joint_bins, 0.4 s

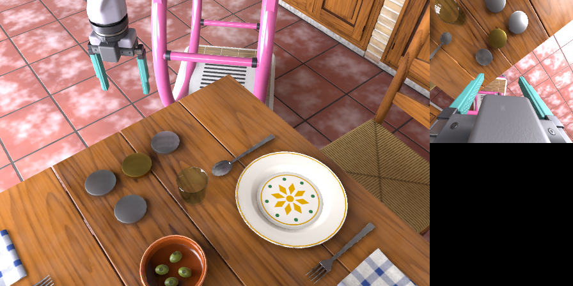R joints 4 40 0 109 -9 36 -13, 762 -131 170, -1 0 -100, 0 -100 0, 80. Camera 1353 141 742, -62 -8 -78, -13 99 0

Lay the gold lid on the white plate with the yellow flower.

120 169 127 79 127 137 132 255
